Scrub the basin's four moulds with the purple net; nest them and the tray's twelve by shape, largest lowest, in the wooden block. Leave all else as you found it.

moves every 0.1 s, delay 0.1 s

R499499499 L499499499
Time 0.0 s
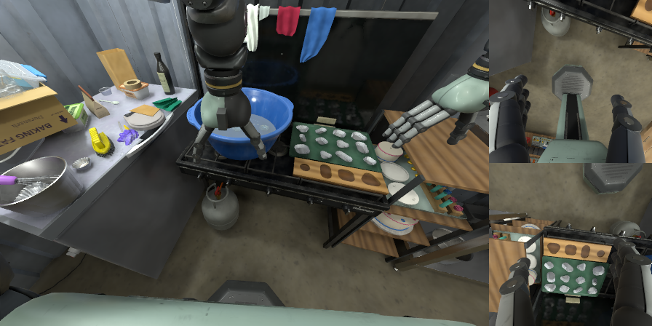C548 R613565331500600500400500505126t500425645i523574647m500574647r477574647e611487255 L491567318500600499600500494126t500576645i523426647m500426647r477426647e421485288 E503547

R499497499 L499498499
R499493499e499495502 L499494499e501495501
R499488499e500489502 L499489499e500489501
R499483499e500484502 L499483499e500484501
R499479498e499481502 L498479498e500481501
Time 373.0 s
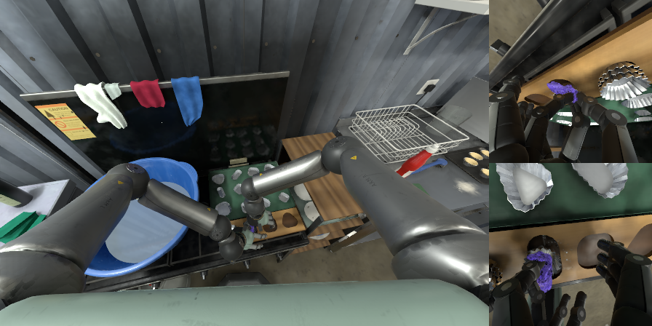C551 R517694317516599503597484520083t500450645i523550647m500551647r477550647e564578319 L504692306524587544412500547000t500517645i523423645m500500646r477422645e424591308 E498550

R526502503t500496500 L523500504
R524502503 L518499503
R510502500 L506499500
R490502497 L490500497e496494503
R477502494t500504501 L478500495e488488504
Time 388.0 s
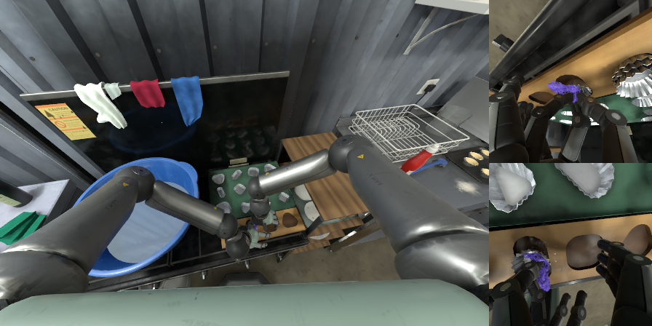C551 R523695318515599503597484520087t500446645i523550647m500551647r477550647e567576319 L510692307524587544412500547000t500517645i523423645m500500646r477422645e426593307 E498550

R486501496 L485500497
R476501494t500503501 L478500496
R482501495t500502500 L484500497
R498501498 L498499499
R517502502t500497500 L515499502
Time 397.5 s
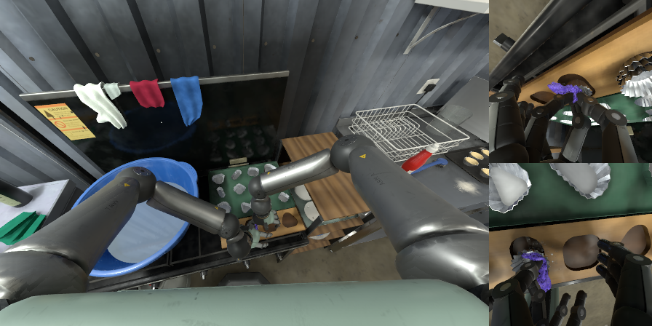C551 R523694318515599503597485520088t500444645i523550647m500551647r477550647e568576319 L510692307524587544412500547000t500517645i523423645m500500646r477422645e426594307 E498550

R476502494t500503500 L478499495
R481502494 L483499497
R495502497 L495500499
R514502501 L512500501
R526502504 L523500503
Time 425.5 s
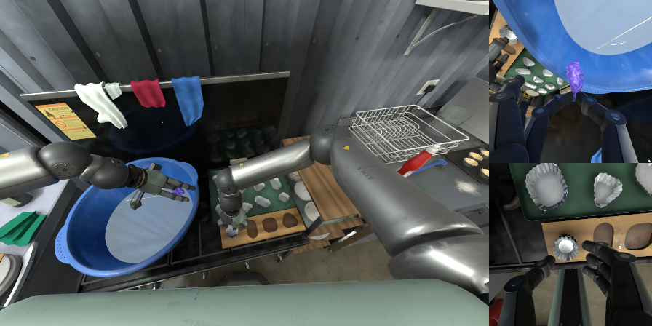C551 R491673313496600501599504516050t500466646i523530647m500533647r477530647e559567322 L434631332527587542416500554000t500516645i523423645m500500647r477423645e358550257 E498550

R538468516500513510500t500492499i500511500m500508499r500511500
R540470517500512510500t500489500i500511500m500510500r500512500
R539471517500512510500t500488500i500512500m500511500r500512500
R539471517500512510500t500488500i500512500m500512500r500512500
R539471517501512510500t500488500i500512500m500512500r500512500
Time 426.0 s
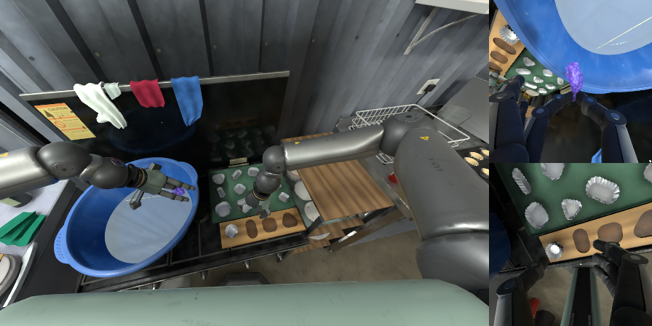C551 R511656322478597504597522493077t500452646i523547647m500547647r477547647e595558315 L434631331527587542416500554000t500516645i523423645m500500647r477423645e358550256 E498550

R540471517501512510500t500488499i500511499m500511499r500511499
R539472517500512510500
R536475516500511509500i500504500r500504500
R529479513500509508500
R520485508500506505500m500501500
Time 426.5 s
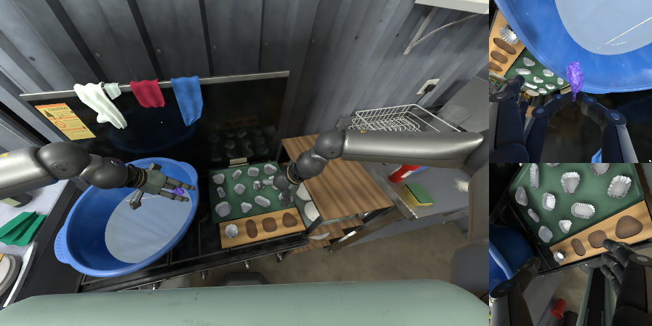C551 R530642331463592511588539474099t500441645i523558647m500558646r477558647e622554296 L434631332527587542416500554000t500516645i523423645m500500647r477423645e357550256 E498550

R509492504t500499500
hold
R500500499500500500500
R500500499
hold
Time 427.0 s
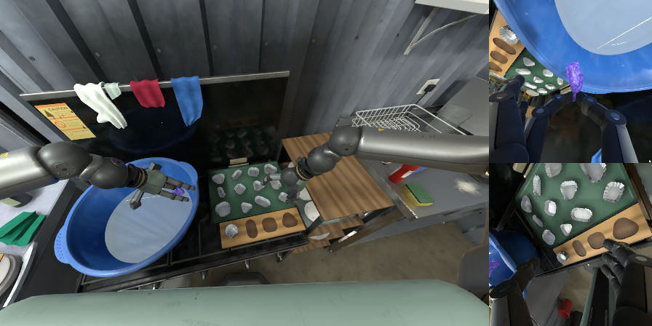C551 R532640333461591512587540472100t500440645i523558647m500558646r477558647e625553293 L434631332527587542416500554000t500516645i523423645m500500647r477423645e358550256 E498550

hold
hold
hold
hold
hold
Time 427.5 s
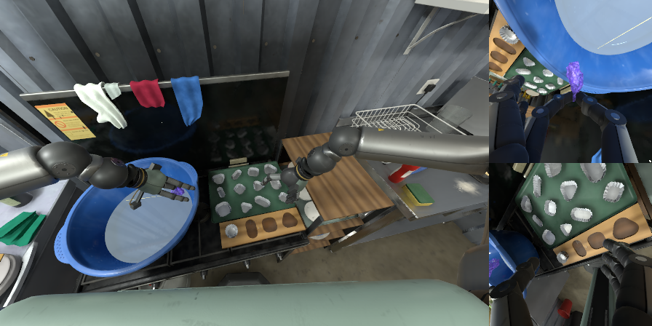C551 R532640333461591512587540472100t500440645i523558647m500558646r477558647e624553293 L434631332527587542416500554000t500516645i523423645m500500647r477423645e357550256 E498550

B500500506
B500500516
B500500528
B500500539
B500500549
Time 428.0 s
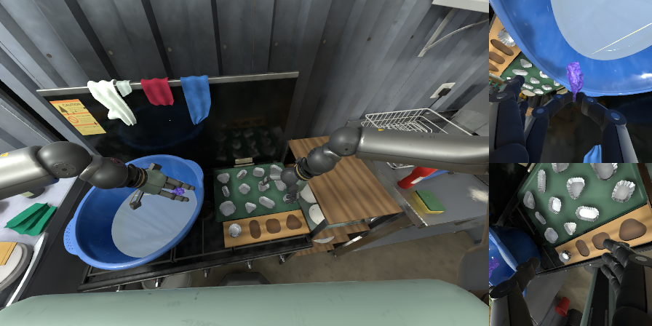C551 R532640333461591512587541472100t500440645i523558647m500558646r477558647e624553293 L434631332527587542416500554000t500516645i523423645m500500647r477423645e357550256 E498550

B500501558
B500501565
B499500571
B499500575
B500500578
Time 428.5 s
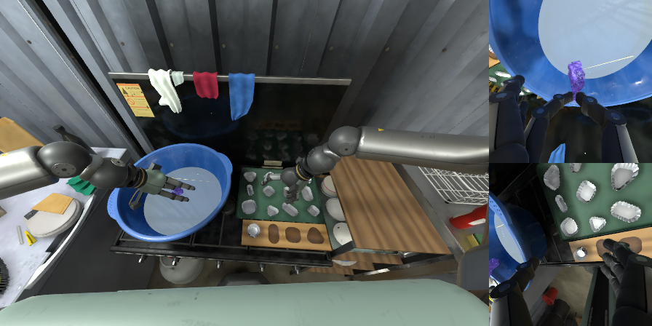C551 R532640332461591512587540472100t500440645i523558647m500558646r477558647e625553293 L434631331527587542416500554000t500516645i523423645m500500647r477423645e357550256 E498550

B500500579
B500500577
B500501574
B500501570
B499500565
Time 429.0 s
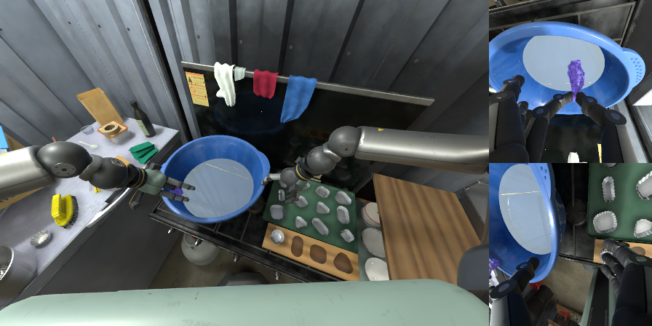C551 R532640333461591512587540472100t500440645i523558647m500558646r477558647e627553290 L434631331527587542416500554000t500516645i523423645m500500647r477423645e359550260 E498550

B500500556
B500500548
B500500538
B500500527
B500501515
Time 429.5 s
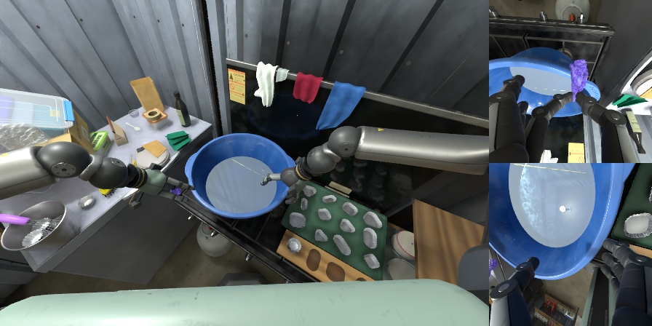C551 R532640333462592512587540472100t500440645i523558647m500558646r477558647e625553292 L434631332527587542416500554000t500516645i523423645m500500647r477423645e358550258 E498550

hold
hold
hold
hold
hold
